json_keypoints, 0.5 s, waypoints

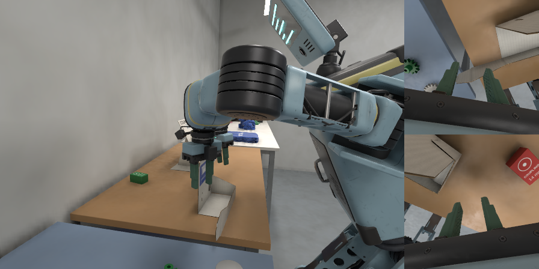R 449 -123 126, -13 -4 -99, 73 -68 -6, 34. L 452 199 151, -1 0 -100, -55 -83 0, 43. Base. Camera 281 831 407, 26 -95 -17, -96 -27 2
{"right": {"points": [464.4, -118.0, 244.7, 429.7, -104.8, 127.5, 468.8, -141.3, 124.0]}, "left": {"points": [452.4, 199.5, 270.7, 434.2, 173.1, 150.8, 469.2, 225.8, 150.6]}, "base": [0.0, 0.0, 0.000]}

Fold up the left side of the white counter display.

{"right": {"points": [386.5, -84.8, 212.4, 358.4, -59.8, 94.8, 415.8, -65.2, 94.1]}, "left": {"points": [427.7, 236.9, 251.4, 434.6, 206.6, 131.2, 419.7, 268.1, 131.6]}, "base": [0.1, 0.0, 0.000]}
